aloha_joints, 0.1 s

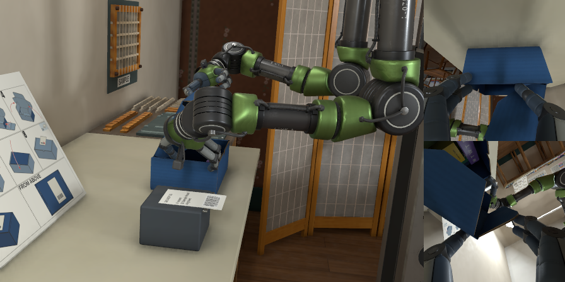R joints 15 -8 110 -117 78 31, 438 -88 1020, -9 98 -16, -91 -2 41, 66, tips 0 -44 145, 12 39 146, -12 39 147. L joints 14 -13 105 58 -65 164, 431 117 887, -3 -74 -67, 99 -11 7, 73, tips 0 44 146, 12 -46 146, -12 -46 146. Torso joints 689. Base. Camera 248 1223 1209, 12 -96 -24, -99 -14 6
[0.239, -0.224, 1.832, 1.007, -1.132, 2.858, 0.58, 0.000, 0.044, 0.146, 0.012, -0.046, 0.146, -0.012, -0.046, 0.146, 0.270, -0.147, 1.916, -2.035, 1.360, 0.547, 0.52, 0.000, -0.044, 0.145, 0.012, 0.039, 0.146, -0.012, 0.039, 0.147, 0.689, 0.000, 0.000, 0.000]

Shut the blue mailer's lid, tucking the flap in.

[0.240, -0.245, 1.819, 1.023, -1.078, 2.826, 0.59, 0.000, 0.046, 0.146, 0.012, -0.046, 0.148, -0.012, -0.045, 0.147, 0.310, -0.255, 1.882, -1.834, 1.245, 0.159, 0.48, 0.000, -0.040, 0.145, 0.012, 0.036, 0.147, -0.012, 0.036, 0.146, 0.687, 0.000, 0.000, 0.000]
